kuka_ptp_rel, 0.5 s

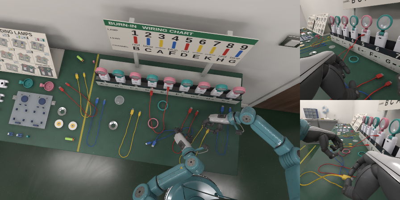R joints 61 26 -59 77 97 -61 -5, 497 -22 99, -47 40 -79, 65 76 0, 2, tips 18 34 107, 18 57 108, 7 44 66. L joints 37 24 -56 120 -9 -96 118, 504 96 99, 47 -40 -79, -64 -76 0, 12, tips 17 -28 106, 17 -66 108, 7 -44 74. Torso joints 298. Base. Camera 387 305 1357, 24 -4 -97, -12 -99 1

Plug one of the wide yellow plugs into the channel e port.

R: PTP_REL {A1 -0.01, A2 0.08, A3 -0.04, A4 0.27, A5 -0.09, A6 0.07, A7 0.20}
R: GRIP(0.0)
L: PTP_REL {A1 -0.06, A2 0.08, A3 0.00, A4 0.18, A5 -0.04, A6 -0.06, A7 0.02}
L: GRIP(12.1)
SET_base({forward 0.8, left -1.5, turn_left -9.68})
